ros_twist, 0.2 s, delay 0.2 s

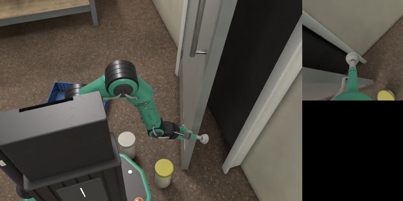R -12 -527 599, -12 -81 -57, -74 45 -49, 40. Camera -516 -104 1684, 57 -19 -80, -30 -95 2

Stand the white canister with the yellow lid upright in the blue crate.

twist: {linear: {x: 0.000, y: -0.001, z: -0.087}, angular: {x: 0.00, y: 0.00, z: 0.00}}
gripper: {position: 0.040}
